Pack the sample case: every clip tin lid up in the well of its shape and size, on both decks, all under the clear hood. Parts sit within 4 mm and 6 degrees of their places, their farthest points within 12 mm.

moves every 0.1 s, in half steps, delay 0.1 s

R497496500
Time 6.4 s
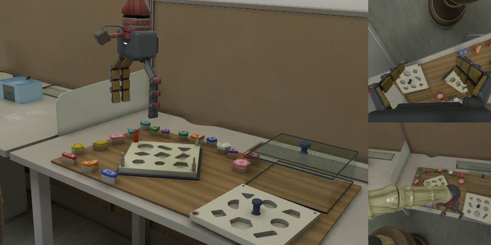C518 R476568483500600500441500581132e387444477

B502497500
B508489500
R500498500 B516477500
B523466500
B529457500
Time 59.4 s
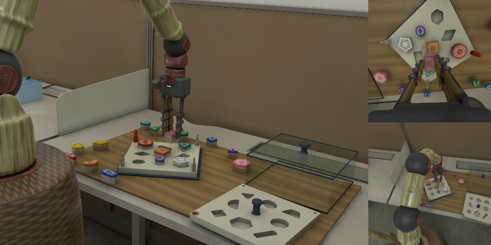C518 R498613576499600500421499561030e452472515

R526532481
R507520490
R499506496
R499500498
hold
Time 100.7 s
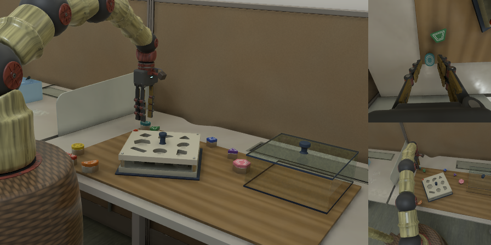C518 R467621651500600500443500418045e437514557

R500498497
hold
hold
hold
hold
R498504494
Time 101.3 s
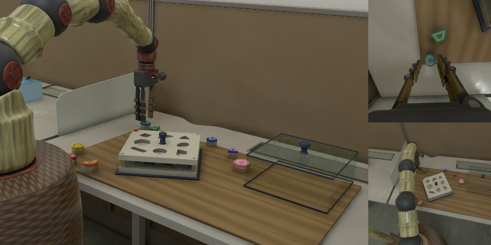C518 R467622651500600500443500418045e437514557

R498512494
R498520494
R500520497
R500514497
R500508497500498500481
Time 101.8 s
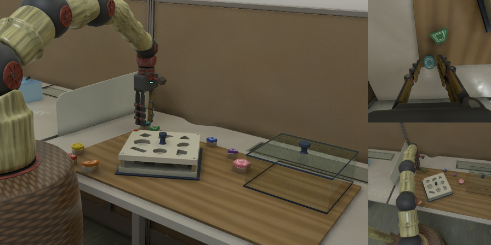C518 R467627651500600500443500418045e438517557

R498502497
R498502497
hold
R499496496
hold
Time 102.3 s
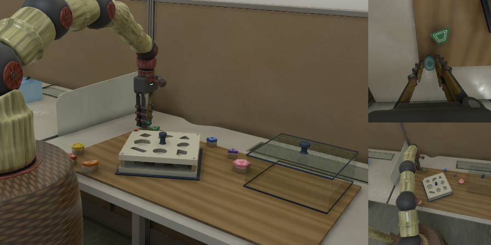C518 R467628651500600500443500418032e438518558

hold
R499496496502500499494
hold
hold
hold
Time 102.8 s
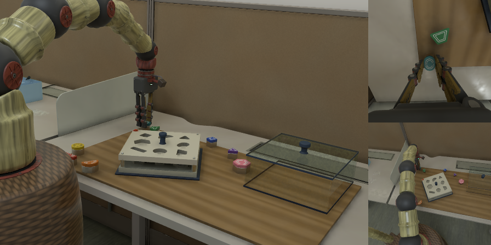C518 R467628651500600501443501418031e438517557

R499486496500502500500
R501474492500504500500
R510454476500512500500
R517440458500520500500
R526430443500530500500
R529434433498536501500
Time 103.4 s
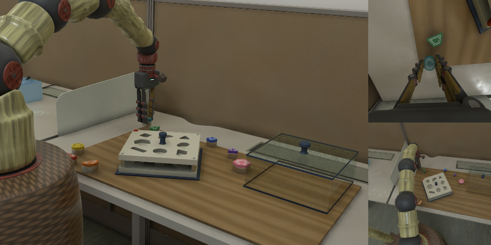C518 R469621647500600501437501422031e438509554

R531446429498538501500
R532460431498538501500
R530478432498538501500
R532488431498538501500
R530496428498538501500
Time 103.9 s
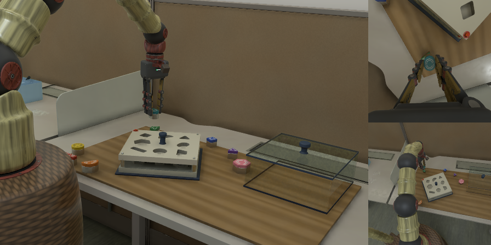C518 R478610629500600501413500450031e442489541

R531494429500538500500
R531496429499538498500
R532496431499538498500
R531496429498538501500
R531494429498538501500
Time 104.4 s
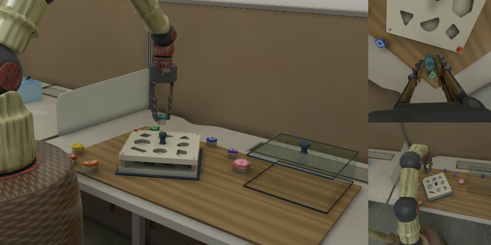C518 R485610613500600501402500479031e445482533

R531496429500538500500
R531496429499538498500
R532496431499538498500
R532496431498538501500
R532496431498538501500
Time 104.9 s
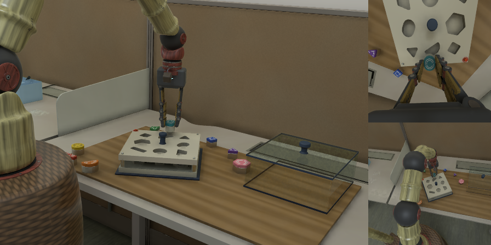C518 R494609595500600501401500514031e449476524

R531496429498538501500
R529496430500538500500
R529498433500536500500
R524498444499530498500
R519502457497522500500
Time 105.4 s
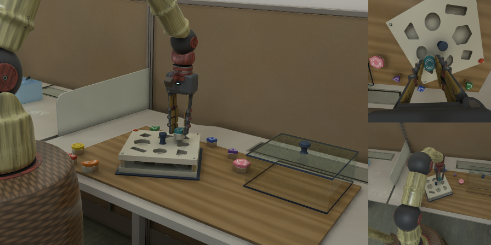C518 R502610578499600501411499546031e453471515

R510502476499514498500
R503502490500506500500
hold
hold
hold
